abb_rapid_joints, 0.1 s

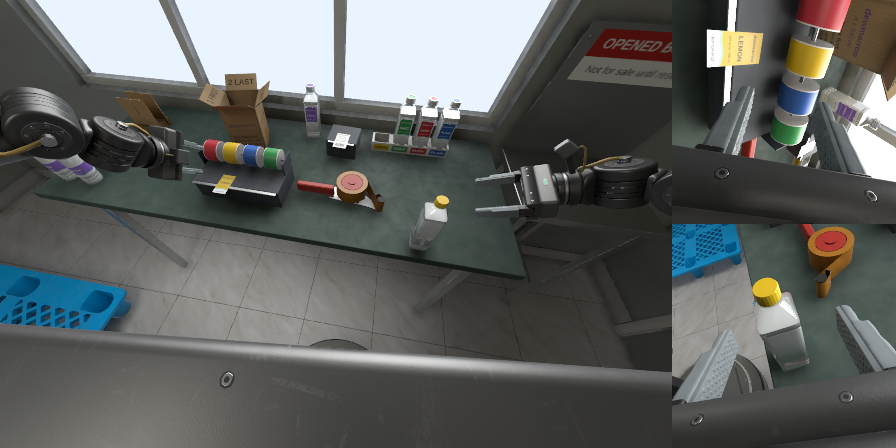R joints 107 75 -124 111 -20 33 -115, 483 -304 1028, 22 84 -49, 97 -26 0, 84. L joints 109 69 -117 117 -43 -23 30, 581 408 1013, 69 -11 -72, 71 -11 69, 51. Torso joints 742. Base. Camera 117 6 1426, 56 4 -83, 6 -100 0
T_ROB_R: MoveAbsJ [107.1,75.0,-123.5,111.4,-20.4,33.1,-114.5], vmax, fine, tool0;
T_ROB_R: g_MoveTo 84.3;
T_ROB_L: MoveAbsJ [109.0,69.0,-116.5,116.7,-42.6,-23.3,30.4], vmax, fine, tool0;
T_ROB_L: g_MoveTo 50.5;
Set_torso [741.9];
Set_base [0.0,0.0,0.0];

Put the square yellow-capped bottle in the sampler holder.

T_ROB_R: MoveAbsJ [106.7,74.4,-123.6,110.6,-20.1,33.5,-114.4], vmax, fine, tool0;
T_ROB_L: MoveAbsJ [108.7,68.3,-116.6,115.9,-42.4,-23.1,30.4], vmax, fine, tool0;
Set_base [-16.2,-0.1,0.9];
